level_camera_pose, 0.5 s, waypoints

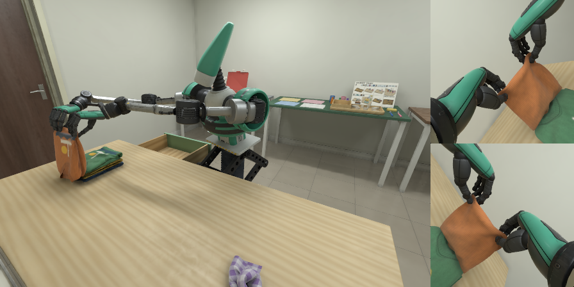R -700 281 859, -20 82 -53, 4 -54 -84, 2, tips 19 41 123, 21 60 126, 4 57 125, -13 51 122, -27 53 110. L -590 283 797, -45 82 -37, 76 56 33, 2, tips 15 -41 123, 22 -59 126, 4 -58 126, -13 -51 121, -28 -53 110. Base. Camera 1286, 0 38 92, 100 1 0
R325570465480582447504446416002t500500500i500500500m500500500r500500500l500500500 L353571449455582463576556533002t500500500i500500500m500500500r500500500l500500500 B500500500

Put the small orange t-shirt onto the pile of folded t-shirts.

R341591492488591459501459409000t498516493i499485495m500494497 L369592476465590475581542541000t502483493i499513495m500507497
